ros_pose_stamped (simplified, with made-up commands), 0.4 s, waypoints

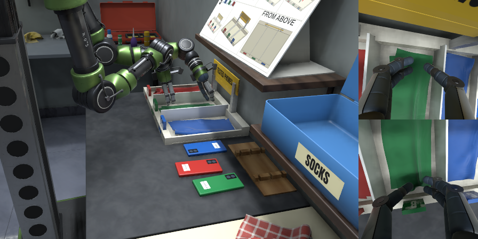R 457 58 72, 19 -15 -97, -9 -99 13, 20, tips 0 -19 145, 12 18 147, -12 18 147. L 643 42 71, 40 -21 -89, -9 -98 19, 20, tips 0 20 145, 12 -18 146, -12 -18 146. Base. Camera 72 -1087 625, 31 82 -47, 94 -34 3
right_pose: {position: {x: 0.4567, y: 0.0577, z: 0.0720}, orientation: {x: 0.992, y: -0.040, z: 0.098, w: 0.071}}
right_gripper: {position: 0.0202}
right_thumb: {thumb_x: 0.0000, thumb_y: -0.0193, thumb_z: 0.1453}
right_index: {index_x: 0.0115, index_y: 0.0182, index_z: 0.1466}
right_middle: {middle_x: -0.0115, middle_y: 0.0177, middle_z: 0.1468}
left_pose: {position: {x: 0.6432, y: 0.0421, z: 0.0710}, orientation: {x: 0.973, y: -0.023, z: 0.206, w: 0.102}}
left_gripper: {position: 0.0203}
left_thumb: {thumb_x: 0.0000, thumb_y: 0.0196, thumb_z: 0.1451}
left_index: {index_x: 0.0115, index_y: -0.0178, index_z: 0.1464}
left_middle: {middle_x: -0.0115, middle_y: -0.0179, middle_z: 0.1464}
base: {forward: 0.0000, left: 0.0000, turn_left: 0.000}

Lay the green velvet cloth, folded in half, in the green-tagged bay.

right_pose: {position: {x: 0.4567, y: 0.0655, z: 0.0828}, orientation: {x: 0.993, y: -0.048, z: 0.103, w: -0.003}}
right_gripper: {position: 0.0214}
right_thumb: {thumb_x: 0.0000, thumb_y: -0.0200, thumb_z: 0.1459}
right_index: {index_x: 0.0115, index_y: 0.0191, index_z: 0.1469}
right_middle: {middle_x: -0.0115, middle_y: 0.0181, middle_z: 0.1465}
left_pose: {position: {x: 0.6401, y: 0.0505, z: 0.0817}, orientation: {x: 0.976, y: -0.033, z: 0.208, w: 0.056}}
left_gripper: {position: 0.0210}
left_thumb: {thumb_x: 0.0000, thumb_y: 0.0198, thumb_z: 0.1452}
left_index: {index_x: 0.0115, index_y: -0.0178, index_z: 0.1465}
left_middle: {middle_x: -0.0115, middle_y: -0.0186, middle_z: 0.1466}
base: {forward: -0.0005, left: -0.0001, turn_left: 0.000}
